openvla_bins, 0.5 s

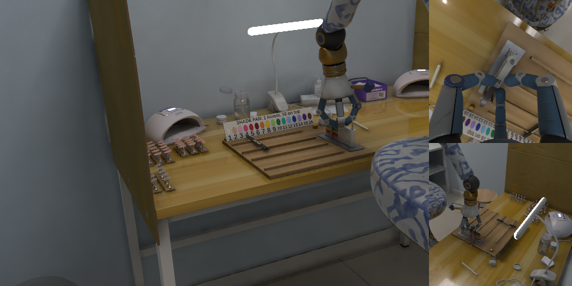R 345 -44 1304, 20 91 36, -91 30 -27, 17, tips 0 -17 133, 14 8 132, -14 8 132. Base. Camera 477, -8 -94 -33

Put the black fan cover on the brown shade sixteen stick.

121 122 127 128 128 129 37 128 128 128 128 128 128 128 128 128 128 128 128
